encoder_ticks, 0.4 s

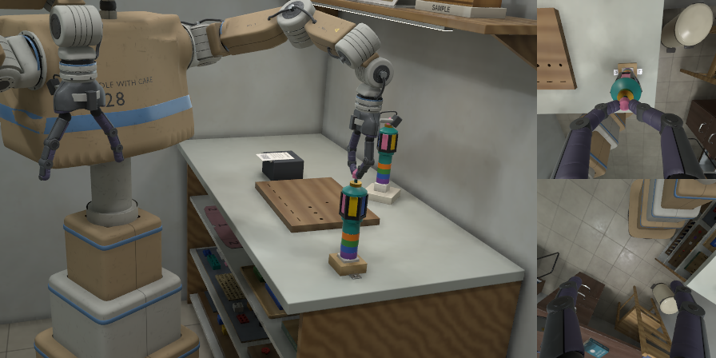R joints 135 40 -106 124 -83 35 81, 313 -265 353, 0 0 -100, 0 100 0, 126, tips 0 -74 146, 0 74 147. L joints 111 16 -136 48 -75 44 -90, 504 329 253, -6 -2 -100, 87 -50 -4, 9, tips 0 10 145, 0 -15 145. Torso joints 535. Base. Camera 1217 -825 701, -61 72 -34, 75 66 5
3585,2505,845,3454,1101,2448,2968,126,0,-74,146,0,74,147,3315,2224,500,2598,1198,2546,1019,9,0,10,145,0,-15,145,535,0,0,2048

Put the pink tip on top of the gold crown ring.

3584,2504,844,3453,1101,2448,2968,126,0,-74,146,0,74,147,3302,2227,503,2597,1207,2537,1023,0,0,-23,122,0,36,102,535,0,0,2048
